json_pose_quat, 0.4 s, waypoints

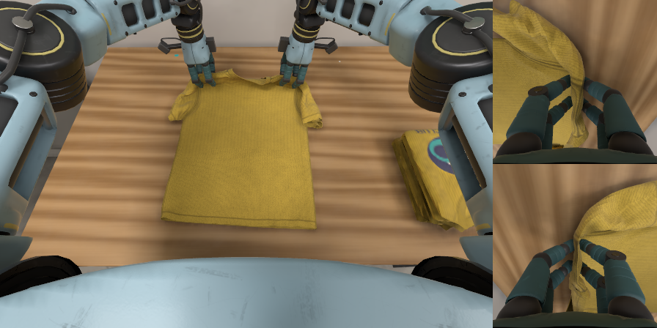R 629 -122 50, 1 10 -100, -100 0 -1, 0, tips 18 -3 132, 19 11 132, -19 6 132, -19 -8 132. L 628 117 50, 1 -9 -100, 100 0 1, 0, tips 19 8 131, 19 -8 133, -19 -7 132, -19 8 132. Base. Head 0 62. Camera 119 0 494, 47 0 -88, 0 -100 0
{"right": {"position": [0.629, -0.122, 0.050], "rotation": [0.037, -0.708, 0.705, 0.032], "gripper": 0.000, "thumb": [0.018, -0.003, 0.132], "index": [0.019, 0.011, 0.132], "middle": [-0.019, 0.006, 0.132], "ring": [-0.019, -0.008, 0.132]}, "left": {"position": [0.628, 0.117, 0.050], "rotation": [0.036, 0.707, 0.706, -0.030], "gripper": 0.000, "thumb": [0.019, 0.008, 0.131], "index": [0.019, -0.008, 0.133], "middle": [-0.019, -0.007, 0.132], "ring": [-0.019, 0.008, 0.132]}, "base": [0.000, 0.000, 0.000], "head": [0.001, 1.082]}

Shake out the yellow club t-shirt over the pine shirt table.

{"right": {"position": [0.635, -0.122, 0.038], "rotation": [0.011, -0.708, 0.706, 0.029], "thumb": [0.019, 0.025, 0.112], "index": [0.019, -0.030, 0.101], "middle": [-0.019, -0.032, 0.101], "ring": [-0.019, 0.032, 0.101]}, "left": {"position": [0.634, 0.117, 0.038], "rotation": [0.011, 0.707, 0.707, -0.027], "thumb": [0.019, -0.020, 0.113], "index": [0.019, 0.034, 0.100], "middle": [-0.019, 0.031, 0.101], "ring": [-0.019, -0.031, 0.101]}}
